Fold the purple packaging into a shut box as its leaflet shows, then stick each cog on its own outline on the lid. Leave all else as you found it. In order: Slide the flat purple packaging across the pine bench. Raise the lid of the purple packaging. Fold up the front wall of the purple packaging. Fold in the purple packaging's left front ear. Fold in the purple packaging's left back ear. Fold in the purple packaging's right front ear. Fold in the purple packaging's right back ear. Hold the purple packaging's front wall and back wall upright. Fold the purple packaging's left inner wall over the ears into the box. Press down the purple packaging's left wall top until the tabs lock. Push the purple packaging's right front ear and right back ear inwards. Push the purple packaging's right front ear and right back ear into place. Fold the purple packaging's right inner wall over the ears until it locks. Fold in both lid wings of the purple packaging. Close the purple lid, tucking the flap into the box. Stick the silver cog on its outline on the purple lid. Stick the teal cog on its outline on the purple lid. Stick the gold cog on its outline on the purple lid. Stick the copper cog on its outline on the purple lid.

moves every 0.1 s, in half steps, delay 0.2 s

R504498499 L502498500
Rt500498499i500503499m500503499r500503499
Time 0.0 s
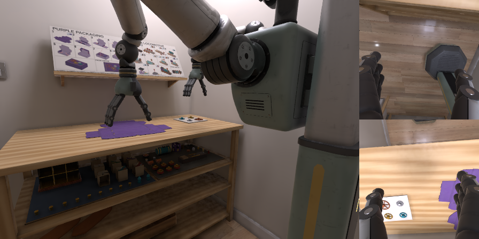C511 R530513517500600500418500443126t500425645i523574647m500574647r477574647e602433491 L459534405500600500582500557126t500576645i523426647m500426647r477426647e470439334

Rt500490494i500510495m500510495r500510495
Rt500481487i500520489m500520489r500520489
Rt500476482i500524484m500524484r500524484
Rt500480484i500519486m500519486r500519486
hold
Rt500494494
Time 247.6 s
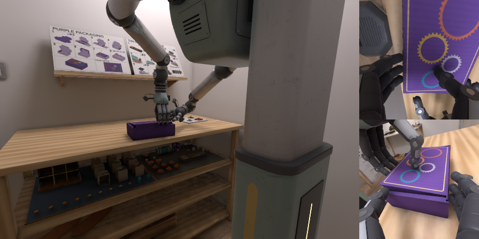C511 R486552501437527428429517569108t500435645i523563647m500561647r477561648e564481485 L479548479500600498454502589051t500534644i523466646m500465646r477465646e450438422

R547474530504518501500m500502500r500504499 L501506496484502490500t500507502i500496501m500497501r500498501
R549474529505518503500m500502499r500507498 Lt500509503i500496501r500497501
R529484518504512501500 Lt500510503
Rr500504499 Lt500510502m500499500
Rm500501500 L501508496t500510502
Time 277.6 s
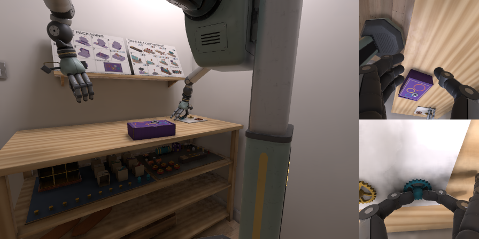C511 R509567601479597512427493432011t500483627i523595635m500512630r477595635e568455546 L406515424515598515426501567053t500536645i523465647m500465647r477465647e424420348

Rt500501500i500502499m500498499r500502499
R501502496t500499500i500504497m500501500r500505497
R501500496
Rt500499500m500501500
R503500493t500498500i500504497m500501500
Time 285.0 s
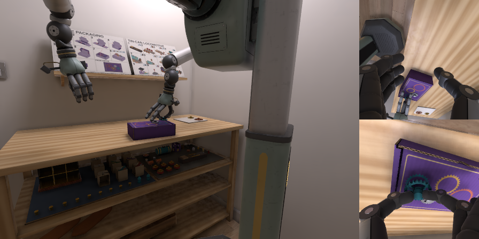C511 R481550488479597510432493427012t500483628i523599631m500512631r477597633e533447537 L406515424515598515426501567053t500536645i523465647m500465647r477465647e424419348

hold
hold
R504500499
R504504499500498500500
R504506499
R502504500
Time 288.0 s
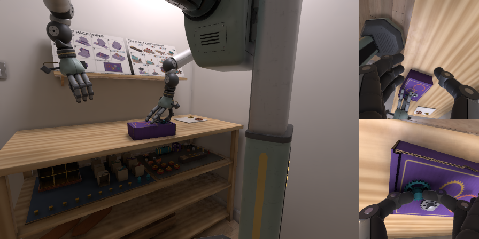C511 R481552488478597510432492427013t500482628i523603629m500512631r477597633e533449536 L405515424515598515426501567053t500536645i523465647m500465647r477465647e424419348

hold
hold
Rt500499501i500499501m500507500r500503499
Rt500495501m500512500
Rt500492502m500512500r500502499
Rt500494501m500506501r500502498
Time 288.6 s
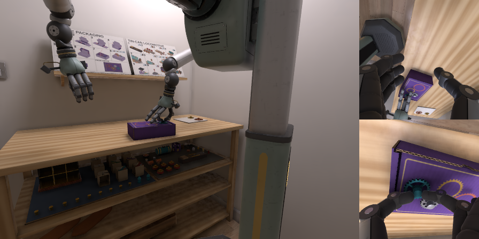C511 R481552488478597510432492427014t500482628i523603629m500514630r477599632e533448536 L406515424515598515426501567053t500536645i523465647m500465647r477465647e424419348

Rt500497500
hold
hold
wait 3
R504486501
R505464507
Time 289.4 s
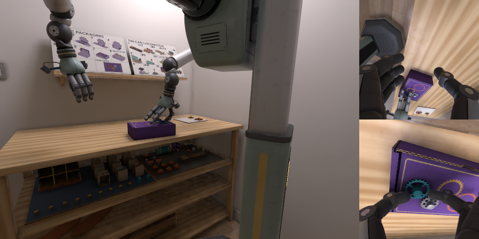C511 R481552488478597510432492427028t500476629i523602629m500522631r477602629e533448536 L406515424515598515426501567053t500536645i523465647m500465647r477465647e424419348

R512454529
R525460563
R537474590500502500500
R541488603e606484533
R543498607500502500500e607490525
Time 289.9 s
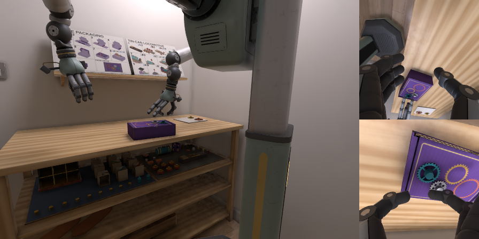C511 R484543498478597510432492427028t500476629i523602629m500522631r477602629e541443541 L405515423515598515426501567053t500536645i523465647m500465647r477465647e424419348

R544500609e604498520
R544500613500502500500e601502512
R545502617500504500500e595504503
R547504619e581504499
R545502619502502500500e566498495
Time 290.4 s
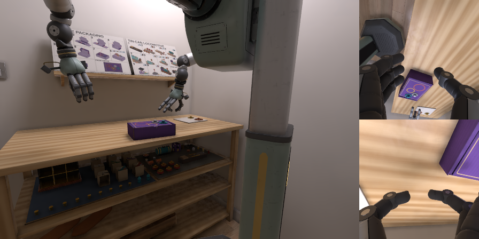C511 R496543529478597510431492428028t500476629i523602629m500522631r477602629e571441547 L406515424515598515426501567053t500536645i523465647m500465647r477465647e424419348

R545502619
R545504617500502500500
R545506615500504500500
R542504609
R541504603
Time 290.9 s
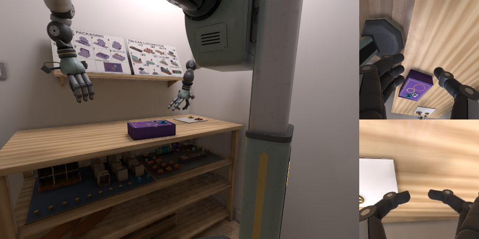C511 R509544562479597510429492430028t500476629i523602629m500522631r477602629e590442545 L406515424515598515426501567053t500536645i523465647m500465647r477465647e424419348

R538504598502502500500e492496503
R535506590
R532506582
R531516574
R528522569
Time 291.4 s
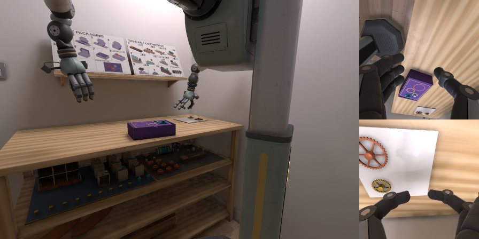C511 R519546590479597511428492431028t500476629i523602629m500522631r477602629e592442545 L406515424515598515426501567053t500536645i523465647m500465647r477465647e424419348

R528530567502502500500
R525534563
R522534555
R521532550
R515522536
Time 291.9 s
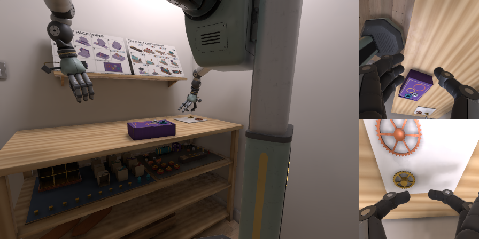C511 R527554609479597511428492431028t500476629i523602629m500522631r477602629e583447546 L406515424515598515426501567053t500536645i523465647m500465647r477465647e424419348

R506508513
hold
hold
hold
hold
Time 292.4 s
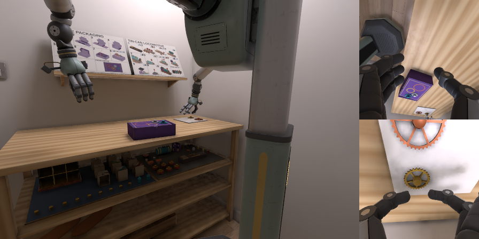C511 R529559615479597511428492431028t500476629i523602629m500522631r477602629e576452546 L406515424515598515426501567053t500536645i523465647m500465647r477465647e424419348

hold
hold
hold
R501514496t500503500m500498500
R501530494t500507500m500495500
R501534494t500506500m500495500
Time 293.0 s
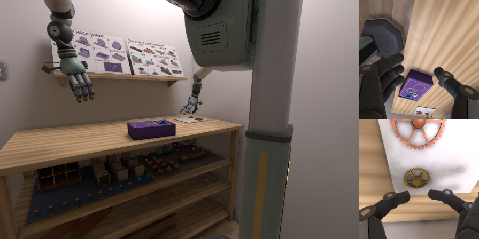C511 R529559615479597512428492431028t500476629i523602629m500522631r477602629e576452546 L406515424515598515426501567053t500536645i523465647m500465647r477465647e424419348

R499528496m500494500
R500518498t500502500m500494500
R502508498t500497500m500498500
R499504496t500499500i500499501m500498498r500499501
Rt500501499i500495504m500496496r500496503
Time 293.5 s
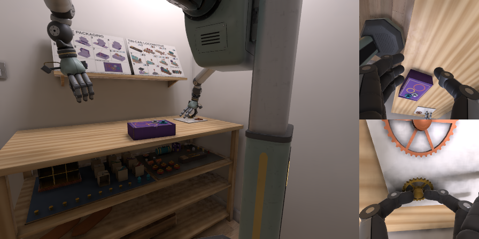C511 R529567615479597512427492432014t500483628i523602629m500515631r477602629e573457546 L406515424515598515426501567053t500536645i523465647m500465647r477465647e424419348

R501504496t500502499i500494505m500494496r500494505
Ri500494505r500494505
Rt500503500i500494505m500494498r500494505
Ri500493505m500494498r500493505
Rt500503500i500493505r500493504
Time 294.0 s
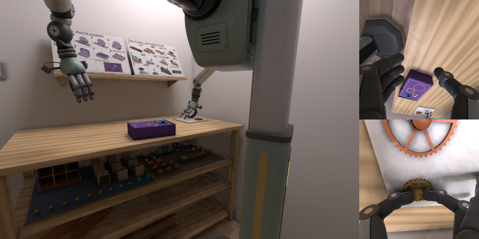C511 R529567615479597512428493432012t500483626i523596634m500513629r477596634e572458545 L406515424515598515426501567053t500536645i523465647m500465647r477465647e424419348

Rt500504500i500493504m500494498r500493504
Ri500493504r500493504
Ri500493504m500493498r500494504
R501502496i500493504r500494503
R501498496i500493504r500494503
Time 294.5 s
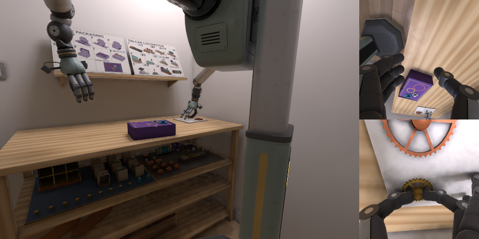C511 R529567615479597511428492432011t500483627i523591638m500512630r477586641e572458545 L406515424515598515426501567053t500536645i523465647m500465647r477465647e424419348

R501490496r500494503
R499470492t500505498i500493504
R496448484t500505498i500493504m500494497
R487432465t500503499i500495503m500497498r500501499e537444505
R478428443i500501500m500497499r500506497e545444504
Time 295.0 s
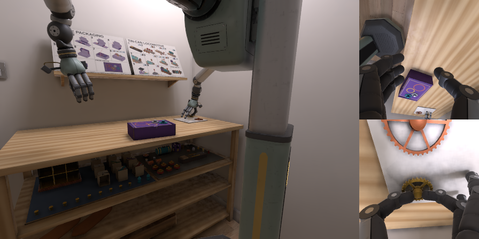C511 R528563614479597511428492431011t500483628i523584642m500512630r477578645e574456546 L406515424515598515426501567053t500536645i523465647m500465647r477465647e424419348

R466432420i500505497r500509496
R458438405i500507496r500509496
R455454399m500496498r500506497
R455470397m500495497
R453484396i500500499r500500499
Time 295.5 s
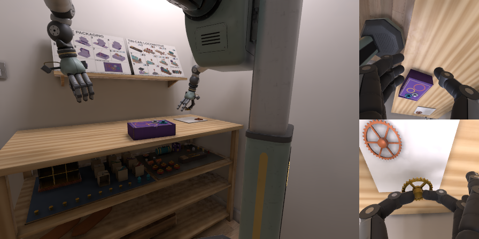C511 R520546595479597512428493431012t500483628i523587641m500513631r477587641e588443546 L406515424515598515426501567053t500536645i523465647m500465647r477465647e424419348

R453488394i500501500m500496498
R452492388i500502499r500501499e476492503 Le499502504
R449492386r500502499e462488505
R447492382i500501499r500503499
R449492380
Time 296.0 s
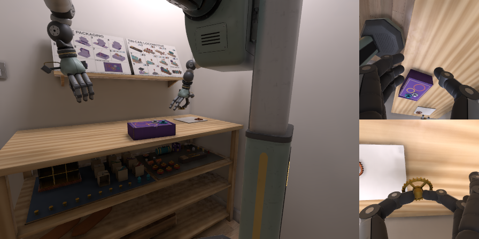C511 R507542566479597512427493432012t500483628i523589639m500513631r477588639e590442545 L406515424515598515426501567053t500536645i523465647m500465647r477465647e424420348

R448492378
R448494378
R446494376e401496498
R447496380e390494491
R447496380e384496482
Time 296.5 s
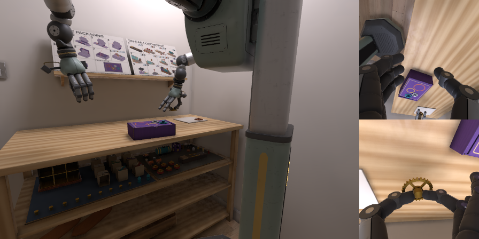C511 R492541533479597512428493431012t500483628i523590638m500513631r477591638e574441547 L406515424515598515426501567053t500536645i523465647m500465647r477465647e424420348

R451498384e385502474
R452496390e388502465
R455494395e393502459
R460496405e403508455
R461498411e412510452
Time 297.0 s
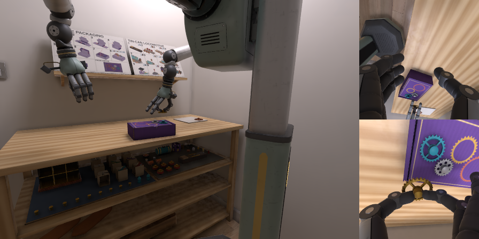C511 R477540502479597512428493431012t500483628i523590638m500513631r477591639e543440541 L406515424515598515426501567053t500536645i523465647m500465647r477465647e424420348

R464500420e422504450
R472502431
R484500460
hold
hold
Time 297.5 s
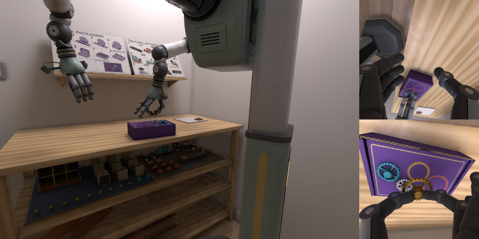C511 R467540480479597512428493431012t500483628i523590638m500513631r477591639e520441528 L405515424515598515426501567053t500536645i523465647m500465647r477465647e424420348

hold
hold
hold
hold
R502500502
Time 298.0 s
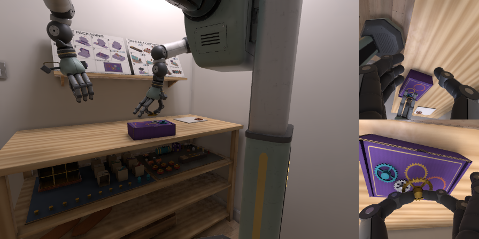C511 R467540480479597511428493431012t500483628i523590638m500513631r477591639e519441527 L406515424515598515426501567053t500536645i523465647m500465647r477465647e424420348

hold
hold
hold
R504498499t500502500i500505496r500504497
Rr500505497
Ri500505496
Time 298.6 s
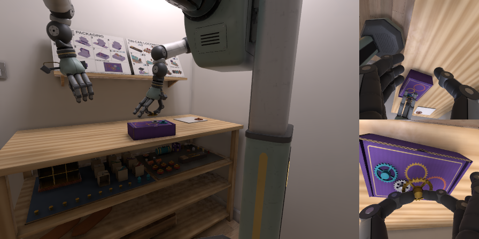C511 R467540480479597511428493431012t500483628i523590638m500513631r477591639e519441527 L406515424515598515426501567053t500536645i523465647m500465647r477465647e424420348

Ri500505496r500504497
Rt500503499i500505496
hold
Rr500502498
hold
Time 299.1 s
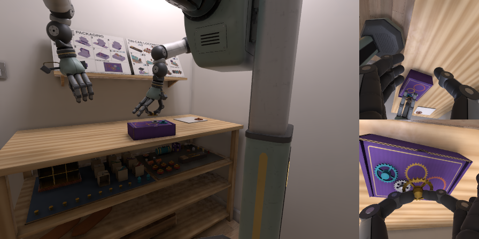C511 R467540480479597511428493431012t500483629i523597633m500513631r477597634e519441527 L406515424515598515426501567053t500536645i523465647m500465647r477465647e424420348

hold
R504522499500498500500
R506542497
R506544497500498500500
R502534500
R504524499
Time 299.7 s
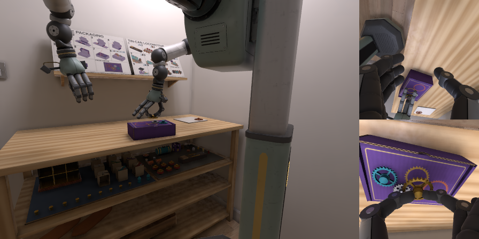C511 R468545479479597511428493431012t500483629i523599631m500513631r477599632e519445527 L406515424515598515426501567053t500536645i523465647m500465647r477465647e424420348

R504516499
R504512499
R502510500
R502510500
R502510500
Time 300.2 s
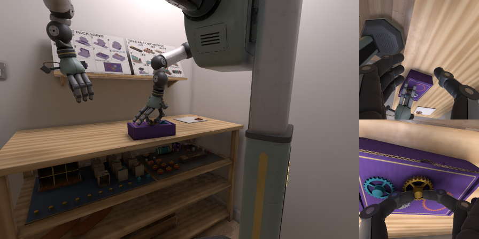C511 R468552479479597511429493430012t500483629i523599631m500513631r477599632e518450527 L406515424515598515426501567053t500536645i523465647m500465647r477465647e424420348

R502510500r500505496
R502512500
R502512500t500501501
Rt500501501r500502498
Rr500502498
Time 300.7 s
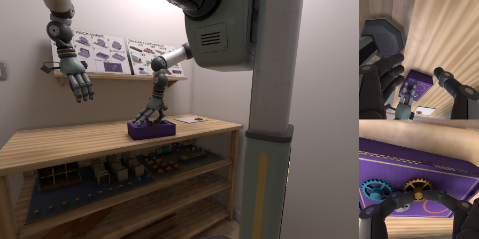C511 R468553479479597512429493430011t500484627i523599631m500513631r477603629e518451526 L406515424515598515426500567053t500536645i523465647m500465647r477465647e424420348

Rm500496499
hold
hold
R502502500
R502494500
R502490500r500502498
R502488500
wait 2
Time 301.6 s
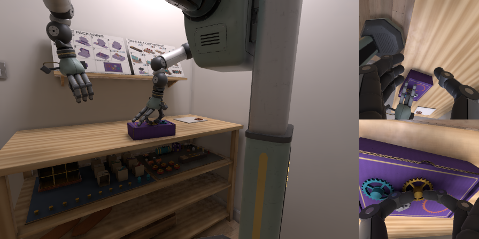C511 R467553479479597511429493430012t500483629i523599631m500513631r477605627e518450526 L405515424515598515426501567053t500536645i523465647m500465647r477465647e424420348

R504498499t500502499r500501499
Rm500498499
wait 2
Rt500501500m500499500
R502500500t500499500m500499500
Rm500501500
hold
Rt500498500m500502500
Rt500498500m500502500
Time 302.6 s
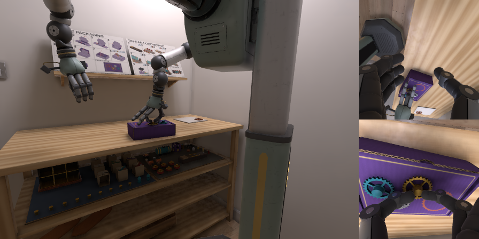C511 R468552479479597511429493430011t500483629i523599631m500512631r477607625e518450527 L406515424515598515426501567053t500536645i523465647m500465647r477465647e424420348

Rt500495500m500506500
Rt500493500i500502499m500509500r500498502
Rt500495500r500497503
Ri500502499r500497503
hold
hold
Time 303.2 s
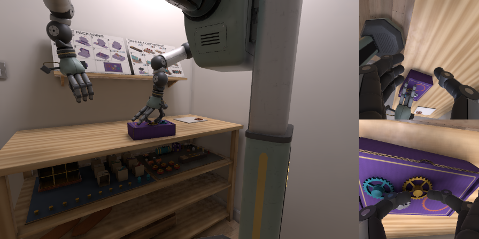C511 R468552479479597511429493430026t500477629i523602630m500521631r477605627e518450527 L406515424515598515426501567053t500536645i523465647m500465647r477465647e424420348

Rr500499501
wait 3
R505486503e503486506
R507462507e507472509
R520452527e528466528
R543460561498500498500e566470549
R556474585495500497500e595474559
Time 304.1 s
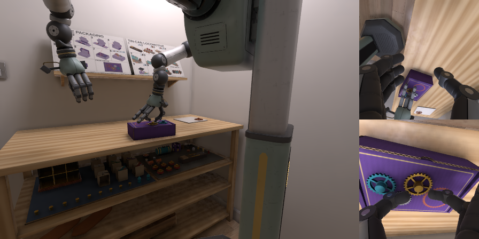C511 R468548480479597511429493430028t500476629i523602630m500522631r477603629e519447527 L405515424515598515426501567053t500536645i523465647m500465647r477465647e424419348

R564490594495500495500
R567498600495500495500
R567500602495502495500
R569500603495502495500
R571502605495500495500e608496521
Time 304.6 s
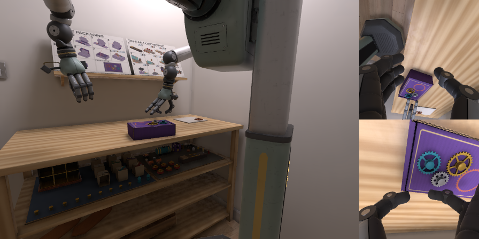C511 R482542502482598508429492430028t500476629i523602630m500522631r477603629e544441542 L406515424515598515426501567053t500536645i523465647m500465647r477465647e424420348

R572502609495500495500e603494512
R572502609497502494500e596500505
R572504609497502494500e583504498
R570504607495500493500e568502496
R568504606495500495500e556502494
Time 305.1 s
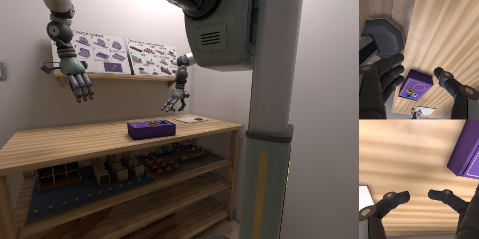C511 R502543532487599504427493432028t500476629i523602630m500522631r477603629e576441547 L406515424515598515426501567053t500536645i523465647m500465647r477465647e424420348

R567504602497500494500e544500496
R566506596497500494500e528500496
R561506590
R556506583499502496500
R551508576499502496500
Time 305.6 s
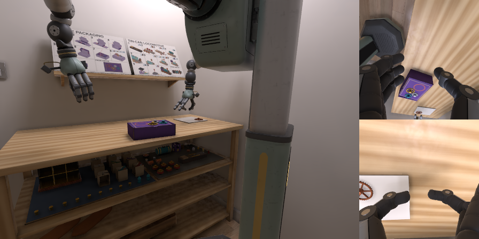C511 R521545560492600499427493432028t500476629i523602630m500522631r477603629e592441545 L406515424515598515426501567053t500536645i523465647m500465647r477465647e424420348

R546514570499500496500
R544522565
R541530561500500498500
R538534557
R536536552
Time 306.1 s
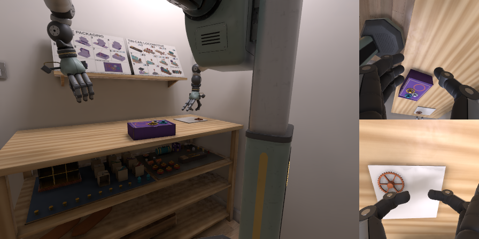C511 R535549582495600497426494432028t500476629i523602630m500522631r477603629e592443545 L406515424515598515426501567053t500536645i523465647m500465647r477465647e424420348

R531534546500500498500
R523524533
R510510515
hold
R501496496
